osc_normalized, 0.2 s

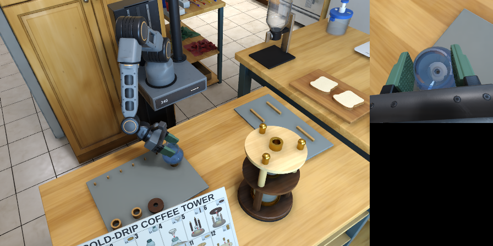R 481 -162 975, 54 61 -58, 75 -66 -1, 54. Base. Camera 1201 -455 1837, -65 32 -69, 50 86 -7

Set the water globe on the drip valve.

[0.006, 0.002, 0.218, 0.000, 0.000, 0.000, 0.05, 0.000, 0.000, 0.000]
